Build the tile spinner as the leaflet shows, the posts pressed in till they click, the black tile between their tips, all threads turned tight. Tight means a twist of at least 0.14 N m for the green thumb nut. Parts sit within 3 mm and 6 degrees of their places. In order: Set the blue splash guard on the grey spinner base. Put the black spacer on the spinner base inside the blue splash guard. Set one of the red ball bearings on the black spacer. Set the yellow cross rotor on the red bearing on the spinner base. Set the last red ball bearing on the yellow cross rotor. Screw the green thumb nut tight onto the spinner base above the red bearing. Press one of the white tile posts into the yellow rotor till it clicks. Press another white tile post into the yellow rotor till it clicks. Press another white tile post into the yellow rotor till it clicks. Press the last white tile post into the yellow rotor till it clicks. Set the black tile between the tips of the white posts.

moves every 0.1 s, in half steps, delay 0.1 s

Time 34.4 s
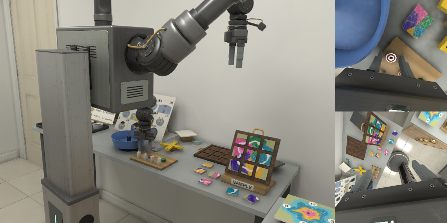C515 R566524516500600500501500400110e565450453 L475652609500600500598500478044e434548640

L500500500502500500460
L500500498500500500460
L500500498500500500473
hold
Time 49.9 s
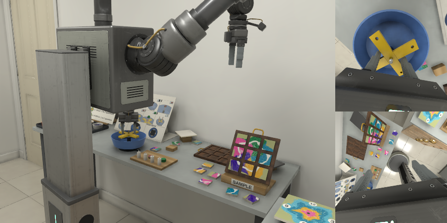C515 R566524516500600500501500400110e565450453 L449636637500600500599500513058e401533651

hold
L500496500
L500482500
L502466498500502500472
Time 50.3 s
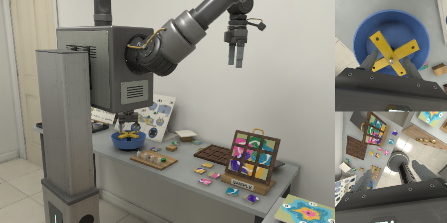C515 R566524516500600500501500400110e565450453 L449636637500600500599500513072e400533651

L506448494
L512438486
L527450466500502500500
L545470445500506500500
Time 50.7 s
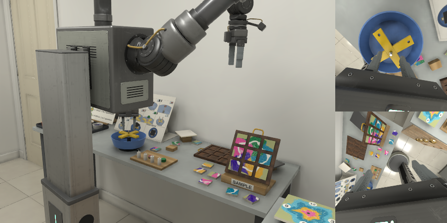C515 R566524516500600500501500400110e565450453 L450626636500600500599500512044e400528652

L559492429500508500500e586502495
L567504423500508500500
L567518421500508500500
L565528419500510500500
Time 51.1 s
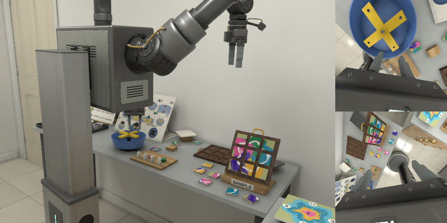C515 R566524516500600500501500400110e565450453 L461623622500600500600500507044e415527651

L563536421500510500500
L561540425500508500500
L559542429500508500500
L551542437500506500500e573536457
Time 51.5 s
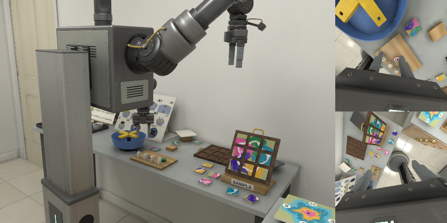C515 R566524516500600500501500400110e565450453 L475630606500600500600500501044e435536644

L539534449500504500500
L527524466500504498500
L512512484
L502504496
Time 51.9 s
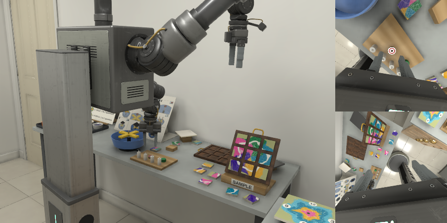C515 R567524516500600500501500400110e565450453 L483637595500600500600500497044e447542636

hold
hold
hold
hold
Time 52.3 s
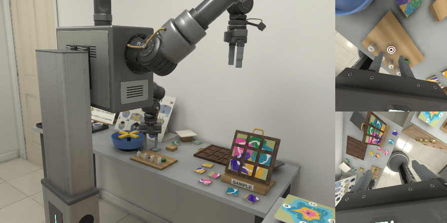C515 R566524516500600500501500400110e565450453 L484638595500600500600500497044e448543636

hold
hold
L500518500
L502538500
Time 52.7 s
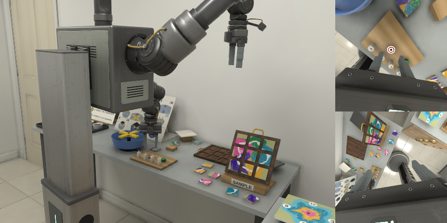C515 R566524516500600500501500400110e565450453 L484638594500600500600500497044e448543636

L500554498
L500558500
L498548500
L500530500500500500500
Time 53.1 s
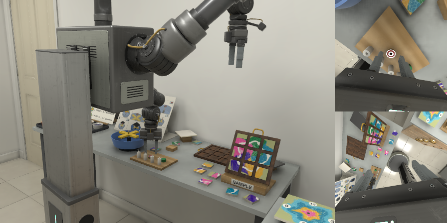C515 R566524516500600500501500400110e565450453 L484648594500600500600500497044e447549634

L500514500
hold
hold
L500500498
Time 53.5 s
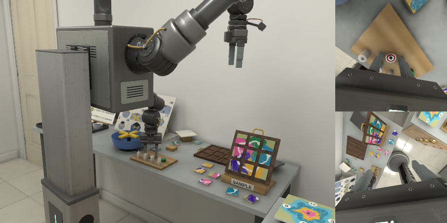C515 R566524516500600500501500400110e565450453 L484652595500600500600500497044e447552632

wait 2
L500500500500500500460
L500500500500500500460
L500500500500500500460
L500500500500500500465
